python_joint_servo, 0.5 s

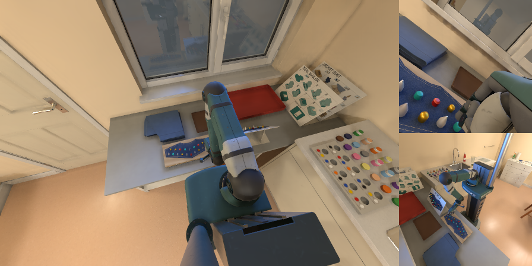R joints -4 72 141 -87 7, 395 46 68, 27 10 -96, 96 -3 27, 0, tips 21 44 80, 17 48 125, 6 43 74. Torso joints 778. Base. Camera 6 162 933, 50 -10 -86, -19 -98 0
arm.servo_j([-0.076, 1.255, 2.469, -1.511, 0.125])
arm.gripper.move(0.000)
arm.move_thumb(0.021, 0.044, 0.080)
arm.move_index(0.017, 0.048, 0.125)
arm.move_middle(0.006, 0.043, 0.074)
torso.move(0.778)
base.move(0.000, 0.000, 0.000)

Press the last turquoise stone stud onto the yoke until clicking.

arm.servo_j([-0.033, 1.340, 2.386, -1.510, 0.121])
arm.move_thumb(0.022, 0.045, 0.080)
arm.move_index(0.017, 0.048, 0.124)
arm.move_middle(0.006, 0.043, 0.075)
